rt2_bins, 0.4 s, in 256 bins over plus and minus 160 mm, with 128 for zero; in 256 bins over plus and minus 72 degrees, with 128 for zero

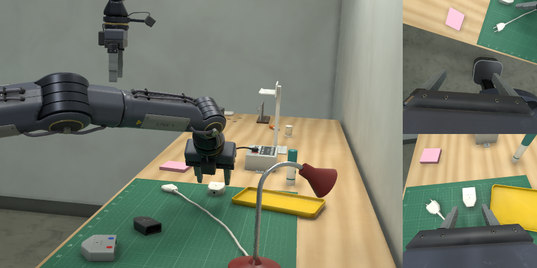R 684 141 52, 13 63 -77, 98 -21 0, 56. L 425 335 272, 0 0 -100, 0 -100 0, 110. Camera 605 -1149 422, 3 98 -20, 100 -3 4

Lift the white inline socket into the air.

0 130 140 112 128 128 128 126 128 128 128 128 128 128 0
